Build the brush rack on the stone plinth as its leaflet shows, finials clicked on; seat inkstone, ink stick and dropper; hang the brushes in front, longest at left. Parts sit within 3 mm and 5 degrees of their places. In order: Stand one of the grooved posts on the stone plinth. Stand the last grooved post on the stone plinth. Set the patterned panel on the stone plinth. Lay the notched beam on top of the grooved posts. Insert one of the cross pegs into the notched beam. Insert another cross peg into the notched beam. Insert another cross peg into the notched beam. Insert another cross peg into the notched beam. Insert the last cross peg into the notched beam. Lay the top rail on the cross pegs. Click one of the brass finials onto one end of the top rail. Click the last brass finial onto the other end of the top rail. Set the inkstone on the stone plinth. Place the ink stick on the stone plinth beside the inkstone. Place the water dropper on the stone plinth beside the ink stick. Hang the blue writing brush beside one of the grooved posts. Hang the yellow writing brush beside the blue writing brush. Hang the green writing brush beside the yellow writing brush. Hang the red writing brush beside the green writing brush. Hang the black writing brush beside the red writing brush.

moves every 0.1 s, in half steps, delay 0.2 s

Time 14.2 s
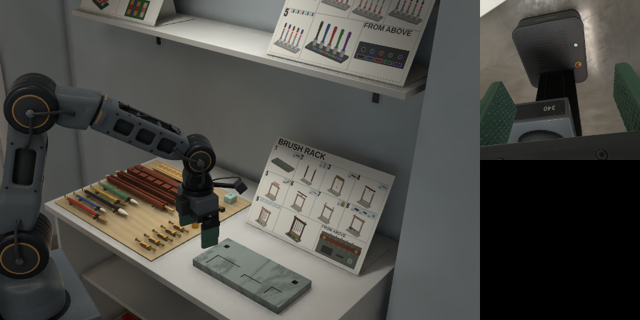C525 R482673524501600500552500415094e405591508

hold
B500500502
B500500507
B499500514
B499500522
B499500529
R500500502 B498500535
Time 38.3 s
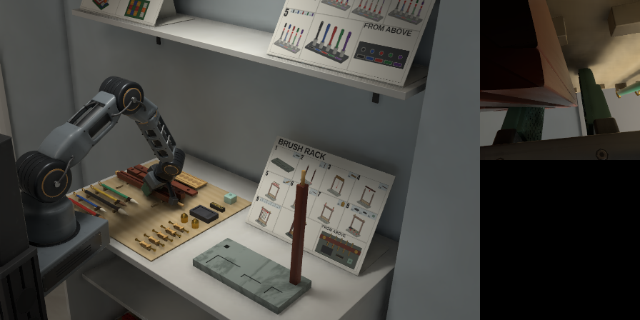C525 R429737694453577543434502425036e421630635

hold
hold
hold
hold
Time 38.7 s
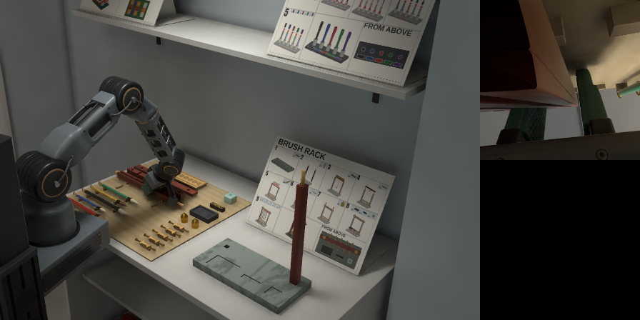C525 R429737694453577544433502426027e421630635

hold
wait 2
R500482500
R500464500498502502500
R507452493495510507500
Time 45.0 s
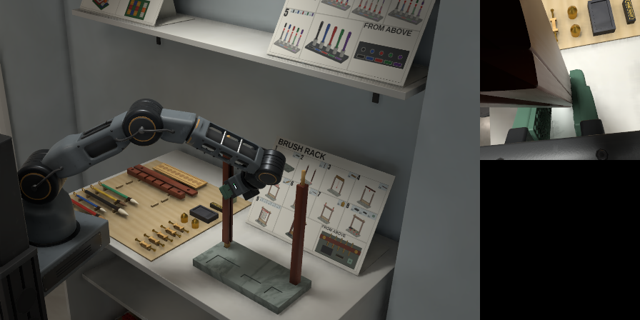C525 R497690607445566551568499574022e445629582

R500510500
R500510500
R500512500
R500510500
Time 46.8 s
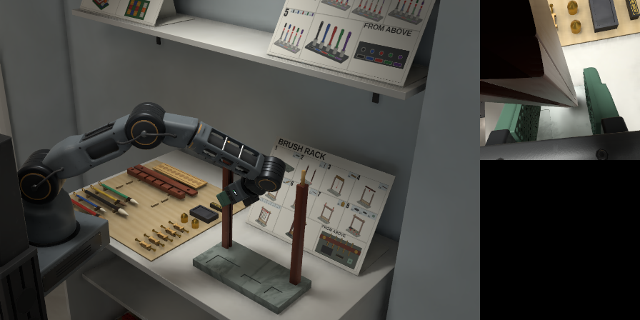C525 R497695607444565551567499574044e447631582

hold
hold
hold
R512496488
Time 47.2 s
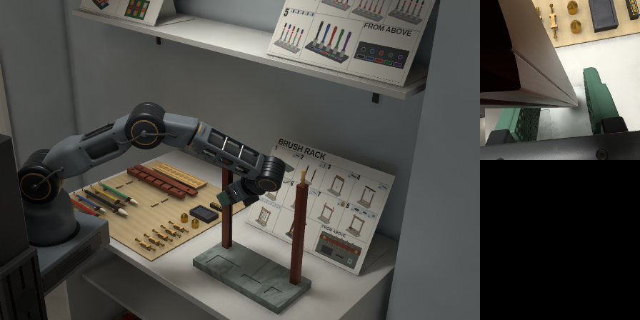C525 R497695607444565551567499574044e447631582

R522492472500502498526
R517496449497506490500
R498500432493512483500
R467504426490516473500
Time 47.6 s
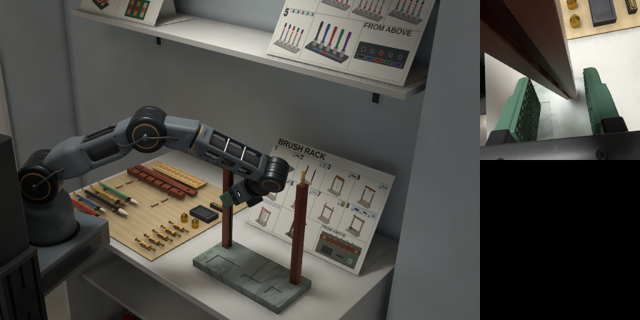C525 R500694603446566552568499573044e448633580

R438510436487514470500
R415512470487510468500
R406514508489506469500
R414516547492502475500
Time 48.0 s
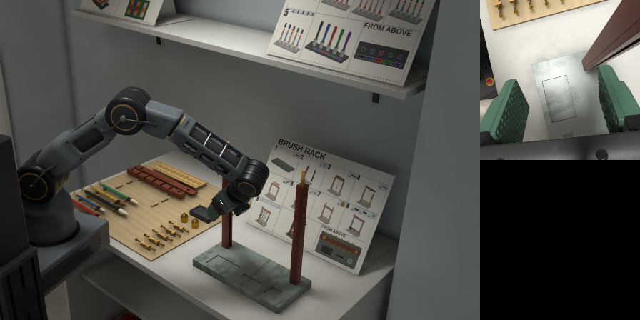C525 R491696589465579551574490566070e438618574

R426516576493500483500
R439516592496500488500
R448514599499500492500
R456516601499500494500
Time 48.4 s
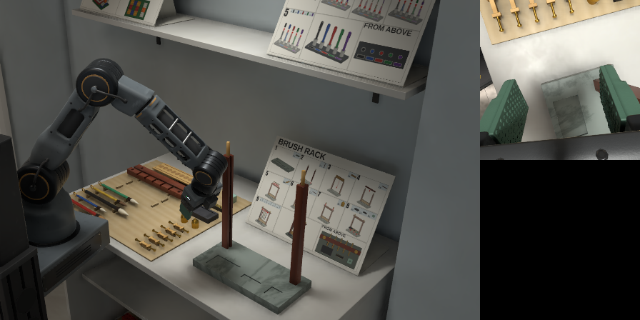C525 R473699603481586547573480566070e419601581

R461516607497500496500
R465516606
R467518608498500500500
R469520608496500501500
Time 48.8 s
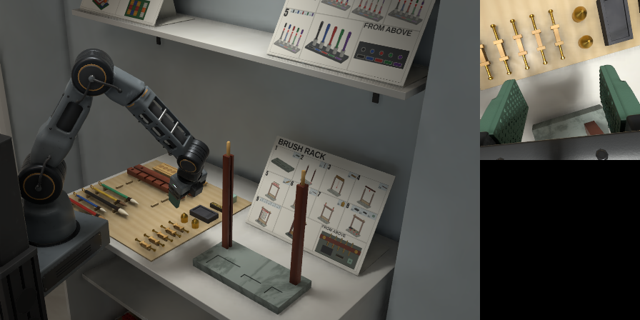C525 R465702622484588545572479566070e415599588

R474520609
R478518612498500502500
R482518612499500504500
R488518613499498504500
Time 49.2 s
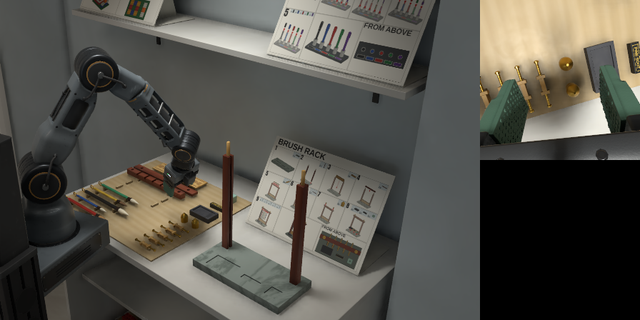C525 R459706645484589543572480567070e414600598

R490518613499498504500
R493520614499498504500
R495520614499498504500
R496522612499496504500
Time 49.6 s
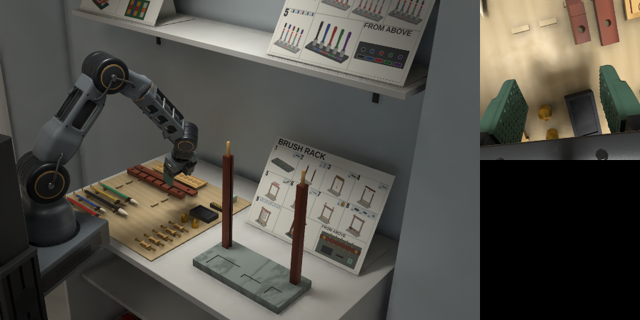C525 R456711672481589542571483568070e417608614

R496524612497496507500
R497526614497496507500
R496528612495496507500
R496534608493494505500
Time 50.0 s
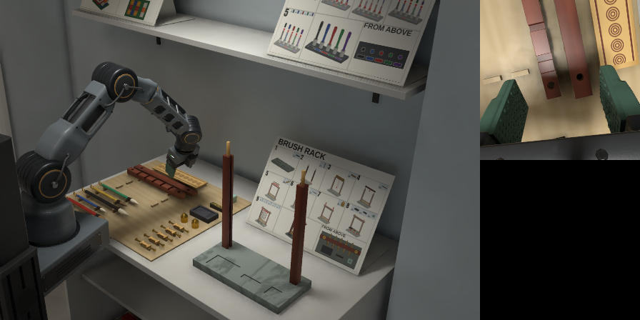C525 R455715696476589539570488570070e420621627

R497540604491494505500
R497548591490496503500
R497556575488496504500
R499554545492498501500
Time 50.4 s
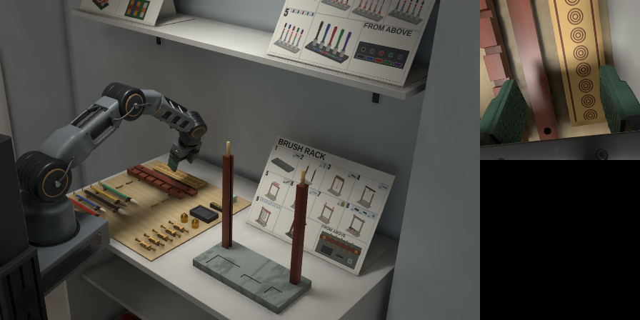C525 R455722715472590533568494573070e422636638

R499546518496500501500
R501524504
hold
R502502500
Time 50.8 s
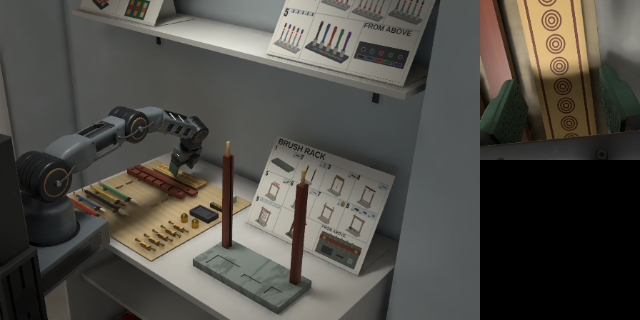C525 R454732723471591528567498575070e422657645

hold
hold
hold
R500512500
R500522500
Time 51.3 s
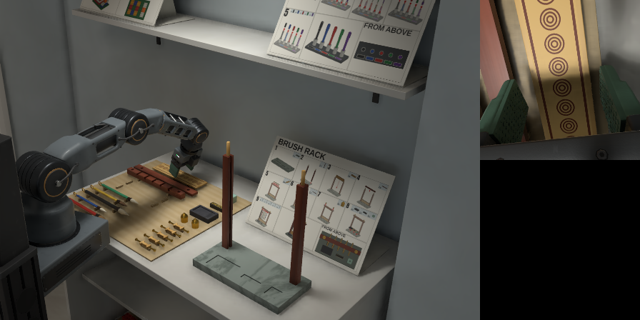C525 R454732724471591528567498574070e422658645

R500528500
R500522500
R500514500
hold
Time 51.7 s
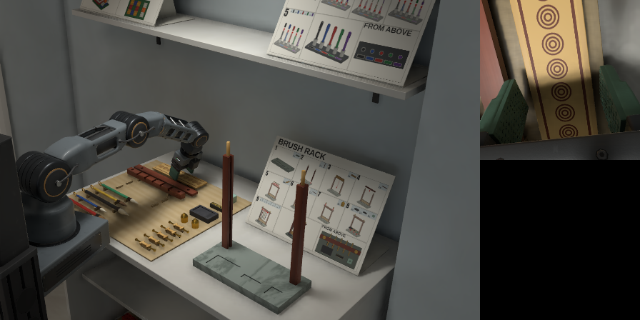C525 R454737724471591528567498574070e422662645

hold
R500500500500500500460
R500500500500500500460
R500500500500500500460
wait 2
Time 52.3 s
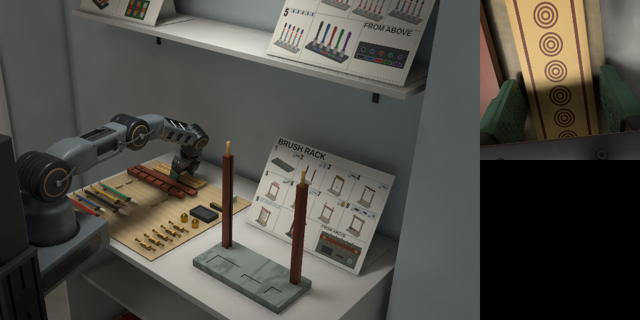C525 R454738724471591528567498574070e422663645

R500500500500500500460
R500500500500500500490
R500500500500500500490
R500500500500500500490
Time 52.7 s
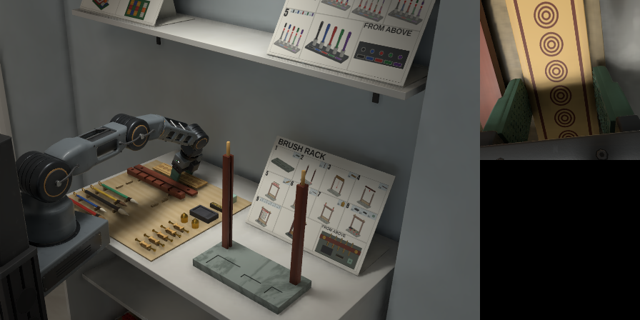C525 R454738724471591528567498574059e422663645

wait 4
R500484500
R503464495
R513442476501498496500
R521430452503496491500
R525422436504494489500
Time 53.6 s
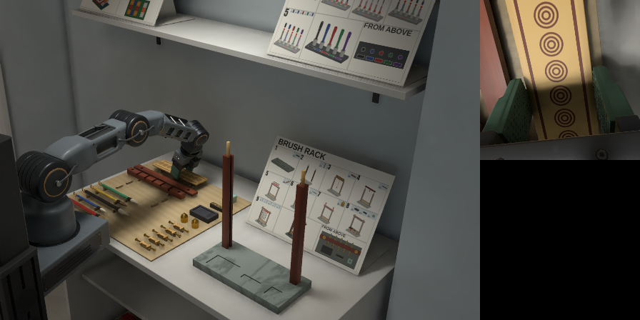C525 R455733723471591528567498575059e422659645

R526422427506494489500
R525424423506494489500
R523422424504494489500
R523422424504496489500
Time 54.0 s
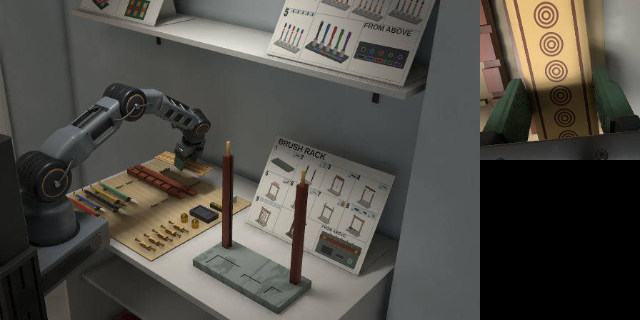C525 R461715707478592532563488577059e422631634

R523424424506496489500
R523426424507494491500
R525422423507494491500
R525422425507496491500
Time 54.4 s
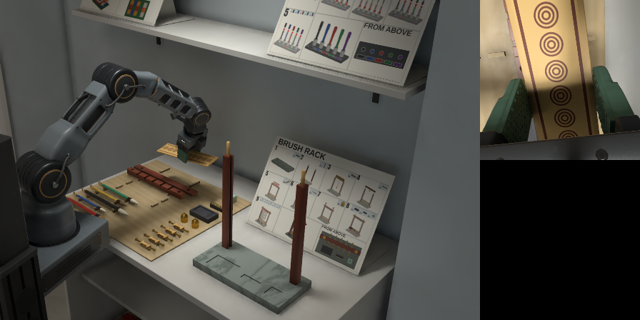C525 R465701692484592535559481578059e419618625

R528424427507496491500
R530424427509496491500
R531424425509496491500
R531424425509498491500
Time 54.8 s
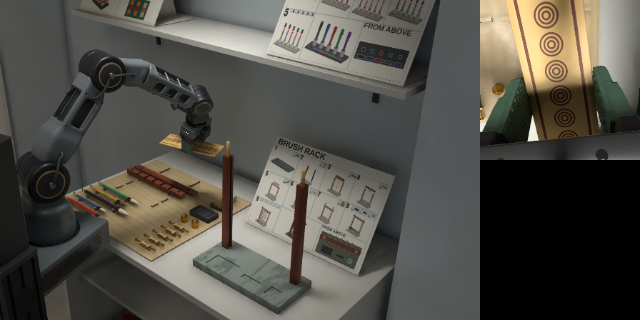C525 R470685676489591539555472579059e415606612

R532424427509498491500
R534426426509498493500
R533428424511498492500
R535430424511498492500
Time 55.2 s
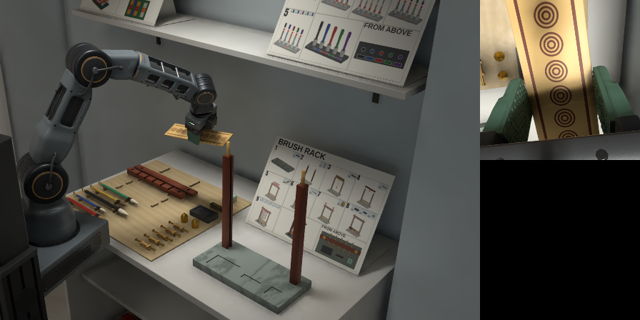C525 R476668660495589545552463577059e409598600

R535432422511498490500
R537436420511500490500
R536438418513500490500
R536444414513498492500
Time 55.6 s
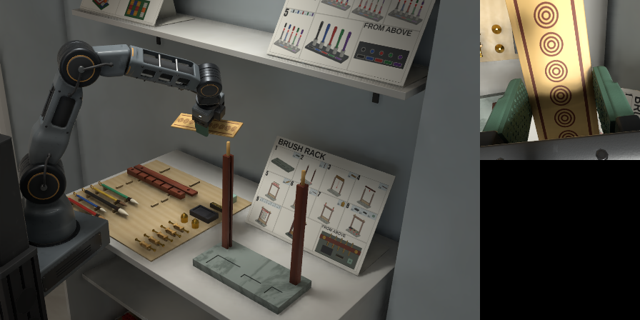C525 R483654643500585552548454575059e405595592

R537450412515500492500
R539458409515500490500
R541464405517502489500
R542476405517502489500
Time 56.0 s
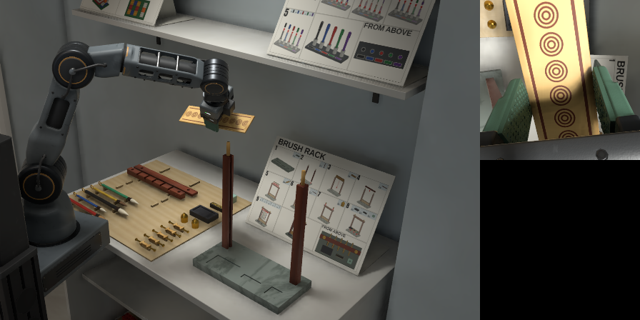C525 R492641622506578562543442569059e405594584

R544488404519504491500
R549500406521504491500
R553508407521506491500
R560520412521506491500
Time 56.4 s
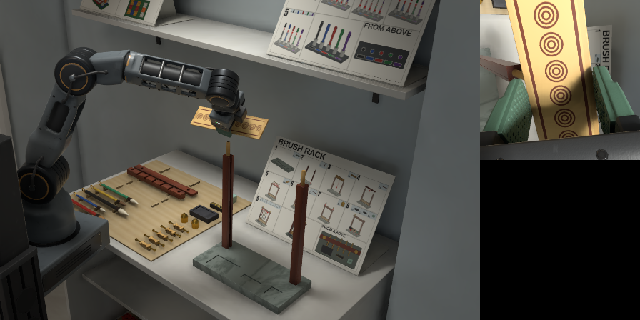C525 R501638601513569572540430559059e412597577

R563530420519506493500
R566540438518504495500
R562544456516504498500
R546540485510502499500
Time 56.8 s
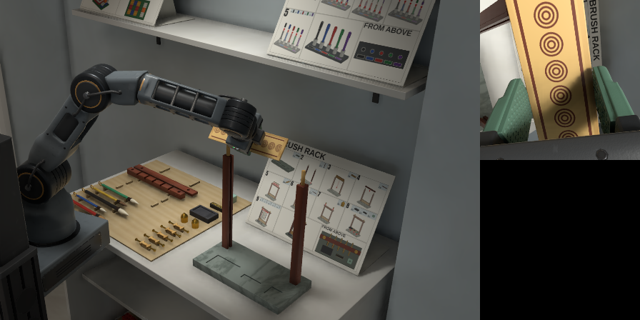C525 R513642585519558579538422549059e421603570

R527530506
R512514512
R503504506
hold
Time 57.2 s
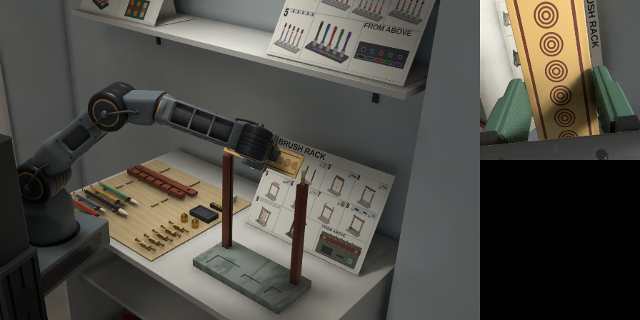C525 R521650583520553582538418544059e431613566

hold
hold
R503502504
R505506505
R507506507
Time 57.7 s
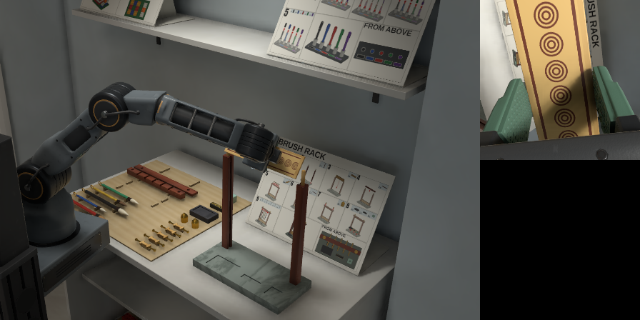C525 R521650583520553582538418544059e431613566

R507506507500500498500
R507506507498500498500
R507506507
R507506507
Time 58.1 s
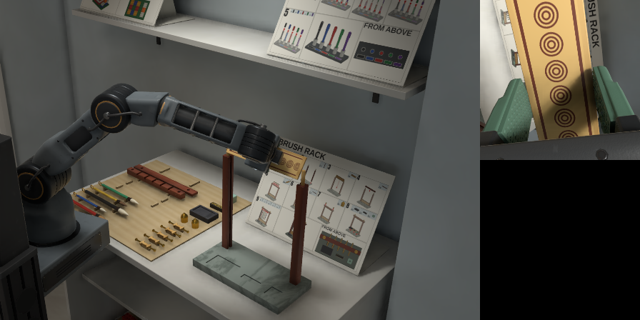C525 R523651584520553582537418544059e432614566

R507506507
R507506507498500500500
R505506507
R503508504
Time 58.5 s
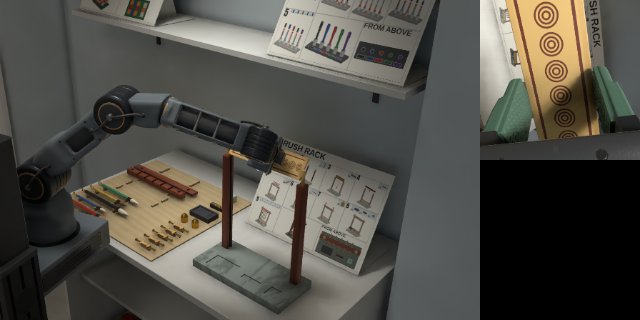C525 R524653586520554582538419545059e434615567

R500510500
R498508500
R497504505
R499502504502500502500
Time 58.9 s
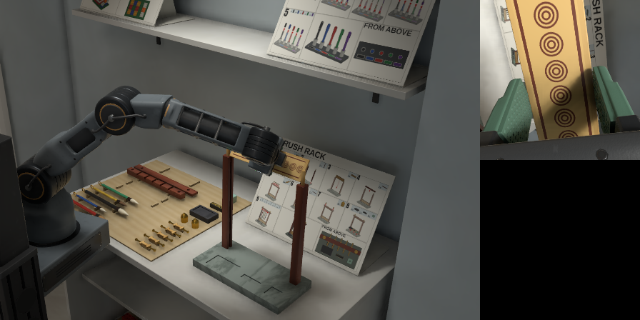C525 R525655587520555581538419545059e434616567

R500502500504500501500
R502500498511502492500
R499498496520500483500
R497496494525500478500
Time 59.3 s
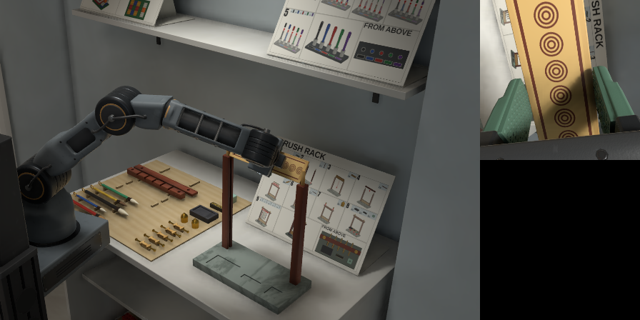C525 R525655587521551583537417542059e434615567

R497498492527500478500
R495498493527500478500
R495500495525500478500
R495502497523500478500
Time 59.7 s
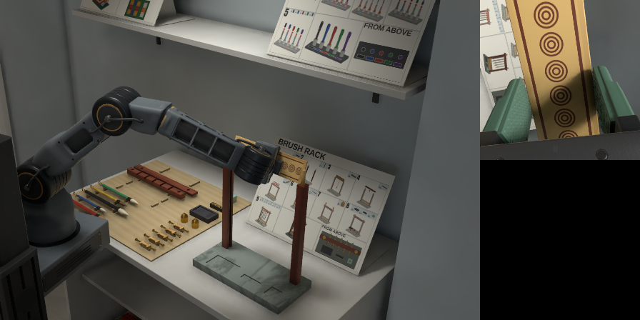C525 R524655586527533590524407527059e433615565

R495504495521500481500
R495504495520500483500
R495506497518500485500
R496506499518500485500
